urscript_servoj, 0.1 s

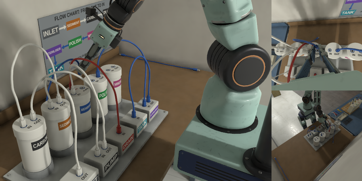R joints -38 19 -59 131 -98 -35 77, 518 -40 259, 55 17 -82, 31 -95 0, 14. Torso joints 431. Base. Camera -51 606 626, 43 -77 -48, -87 -50 1
servoj([-0.6591, 0.3388, -1.0253, 2.2789, -1.7077, -0.6065, 1.3466])
rq_move(229)
set_torso([0.431])
set_base([0.000, 0.000, 0.0000])

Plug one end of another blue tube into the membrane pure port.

servoj([-0.6556, 0.3483, -0.9927, 2.3253, -1.5828, -0.5705, 1.2677])
rq_move(254)
